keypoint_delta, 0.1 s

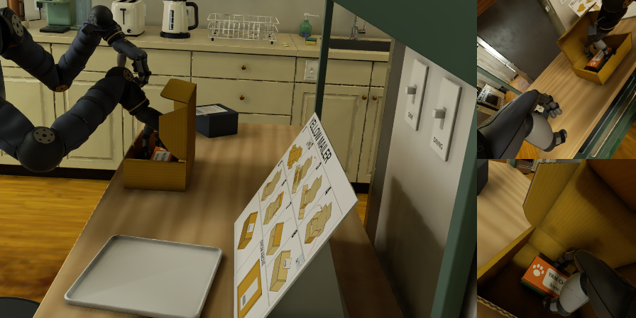R -172 515 1362, 0 100 0, 100 0 -2, 59, tips 15 10 124, 24 83 125, 6 84 125, -10 41 62, -22 40 56. L -301 401 1670, 8 100 -3, -93 8 35, 29, tips 15 -25 124, 24 -68 125, 6 -69 125, -10 -40 66, -21 -39 60. Base. Camera 1425, 2 35 94, 100 -5 0

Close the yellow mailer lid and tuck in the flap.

R500500500496500500505500500t500500500i500500500m500500500r500500503l500500502 L500500500496501502504500499t500500500i500500500m500500500r500500500l500500500 B500500500
